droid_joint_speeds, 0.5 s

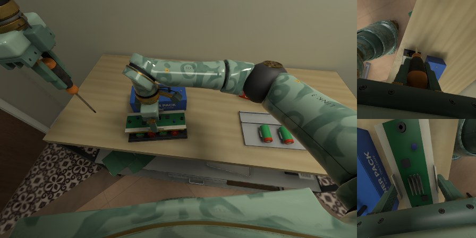R joints 82 3 -86 88 -144 113 138, 427 56 89, 1 0 -100, -100 1 -1, 83. L joints 110 57 -84 112 -118 123 104, 437 259 284, 0 -7 -100, 100 0 0, 28. Torso joints 318. Base. Camera 143 -6 520, 54 -5 -84, -9 -100 0

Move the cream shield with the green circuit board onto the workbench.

[0.14, 0.29, 0.06, 0.16, 0.12, 0.07, -0.18, 0.27, -0.45, 0.08, 0.21, -0.16, 0.56, -0.79, -1.41, 1.00, 0.001, 0.000, 0.000, 0.000]
